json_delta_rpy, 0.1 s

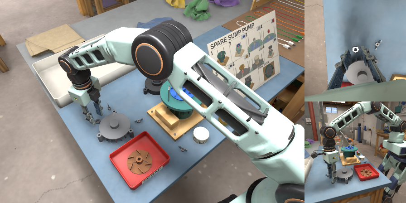R 628 259 47, 0 1 -100, 53 -85 0, 37. Base. Camera 65 292 724, 57 -30 -76, -50 -87 -3

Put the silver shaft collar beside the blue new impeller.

{"arm": {"position": {"x": 0.3, "y": 0.1, "z": -7.4}}}
